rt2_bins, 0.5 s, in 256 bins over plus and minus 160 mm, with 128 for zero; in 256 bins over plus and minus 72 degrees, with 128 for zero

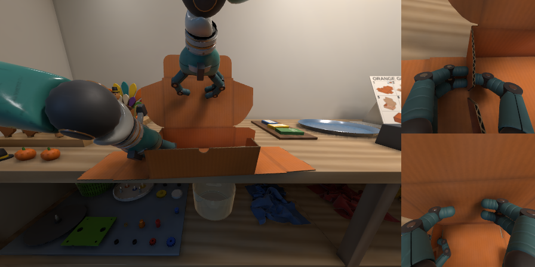R 618 8 1073, 76 6 -64, 8 -100 0, 42, tips 0 -30 129, 12 29 130, -12 29 131. L 555 118 915, 79 -10 -61, -7 -99 8, 0, tips 0 9 127, 12 -7 129, -12 -7 129. Base. Head 0 17. Camera 200 0 1080, 96 0 -29, 0 -100 0

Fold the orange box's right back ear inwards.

0 91 67 114 137 146 143 169 128 128 128 128 127 128 128 128 128 128 128 128 128 128 128 255 128 128 128 128 128 128 128 128 128 128 128 128 128 128
